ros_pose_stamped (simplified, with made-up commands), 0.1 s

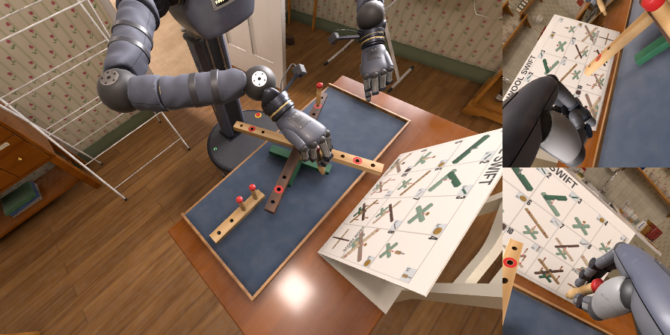R 678 -202 194, 36 1 -93, 93 1 36, 7, tips 15 34 125, 23 55 126, 7 57 125, -10 42 56, -22 42 51. L 629 100 141, 37 -9 -92, -55 78 -30, 0, tips 21 -44 80, 18 -48 124, 6 -44 75, -10 -40 67, -22 -39 60. Base. Camera 835 -472 659, -47 26 -85, 66 73 -14
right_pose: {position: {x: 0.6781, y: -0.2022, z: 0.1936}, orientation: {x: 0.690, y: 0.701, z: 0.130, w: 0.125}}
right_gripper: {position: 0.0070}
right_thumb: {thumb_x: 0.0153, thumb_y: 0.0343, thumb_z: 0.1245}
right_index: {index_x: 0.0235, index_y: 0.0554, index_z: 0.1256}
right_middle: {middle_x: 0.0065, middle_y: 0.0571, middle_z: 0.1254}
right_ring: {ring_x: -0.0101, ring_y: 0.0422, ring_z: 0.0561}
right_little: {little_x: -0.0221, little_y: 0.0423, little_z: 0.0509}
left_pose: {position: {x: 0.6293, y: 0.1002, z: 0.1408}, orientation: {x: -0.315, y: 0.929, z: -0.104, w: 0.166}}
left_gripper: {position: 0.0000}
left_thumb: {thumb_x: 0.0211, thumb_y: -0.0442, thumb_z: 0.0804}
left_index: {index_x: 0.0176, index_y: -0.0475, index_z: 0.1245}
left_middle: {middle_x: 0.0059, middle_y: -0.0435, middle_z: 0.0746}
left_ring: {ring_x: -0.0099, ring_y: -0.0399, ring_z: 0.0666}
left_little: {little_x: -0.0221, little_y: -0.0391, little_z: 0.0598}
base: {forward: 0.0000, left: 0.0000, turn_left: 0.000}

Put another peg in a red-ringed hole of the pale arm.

right_pose: {position: {x: 0.6987, y: -0.1544, z: 0.1938}, orientation: {x: 0.660, y: 0.738, z: 0.107, w: 0.096}}
right_gripper: {position: 0.0000}
right_thumb: {thumb_x: 0.0161, thumb_y: 0.0430, thumb_z: 0.1219}
right_index: {index_x: 0.0223, index_y: 0.0505, index_z: 0.1238}
right_middle: {middle_x: 0.0063, middle_y: 0.0527, middle_z: 0.1235}
right_ring: {ring_x: -0.0106, ring_y: 0.0417, ring_z: 0.0568}
right_little: {little_x: -0.0217, little_y: 0.0423, little_z: 0.0507}
left_pose: {position: {x: 0.6293, y: 0.1002, z: 0.1408}, orientation: {x: -0.315, y: 0.929, z: -0.105, w: 0.166}}
left_thumb: {thumb_x: 0.0211, thumb_y: -0.0443, thumb_z: 0.0805}
left_index: {index_x: 0.0168, index_y: -0.0474, index_z: 0.1243}
left_middle: {middle_x: 0.0059, middle_y: -0.0429, middle_z: 0.0748}
left_ring: {ring_x: -0.0100, ring_y: -0.0399, ring_z: 0.0665}
left_little: {little_x: -0.0221, little_y: -0.0392, little_z: 0.0598}
